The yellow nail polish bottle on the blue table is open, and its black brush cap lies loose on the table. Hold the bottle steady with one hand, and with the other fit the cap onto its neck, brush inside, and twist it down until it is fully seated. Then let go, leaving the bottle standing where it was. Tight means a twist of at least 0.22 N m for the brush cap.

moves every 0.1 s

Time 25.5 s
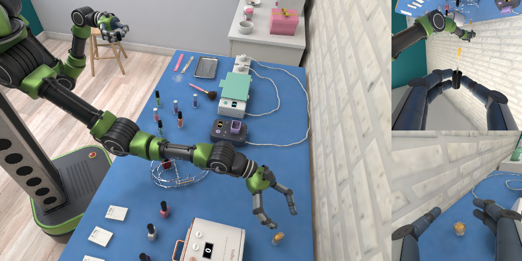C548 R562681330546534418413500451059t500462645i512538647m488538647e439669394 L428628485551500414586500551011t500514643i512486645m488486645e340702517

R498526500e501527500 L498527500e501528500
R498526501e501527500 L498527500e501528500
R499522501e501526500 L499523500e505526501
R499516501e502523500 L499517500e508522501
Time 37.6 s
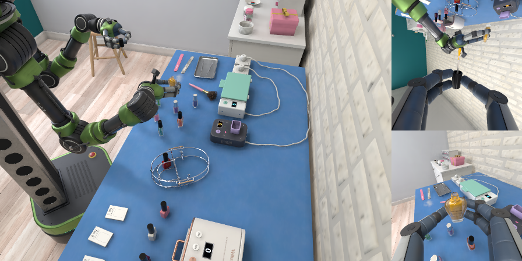C548 R476663458557534575580500440026t500478644i512522646m488519646e388692415 L429634485551500414586500551011t500514644i512486645m488487645e324694514

R438501540500486500500 L499506501
R437501538500487500500 L499506500
R436502535500487500500 L499506500
R435502533500487500500 L499506500
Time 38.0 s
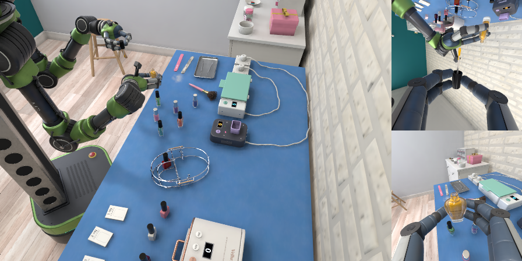C548 R457664470546535582587499451026t500477645i512521646m488519646e376694417 L429637485551500414586500551011t500514644i512486645m488487645e322694514

R434503531500487500500 L498506500
R434504529500488500500 L498506500
R443504523500489500500 L499506500
R456503517500492501500 L499505500
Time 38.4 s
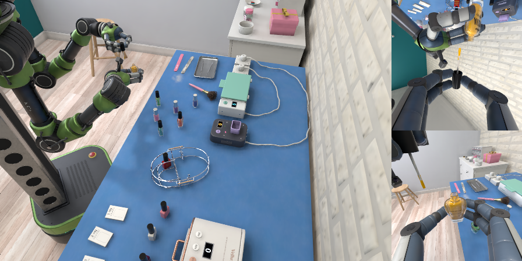C548 R436665480535535587593499463026t500477645i512521646m488519646e362694417 L429639485551500414586500551011t500514644i512486645m488487645e320694514

R473501510
R486500505501497500500
hold
hold
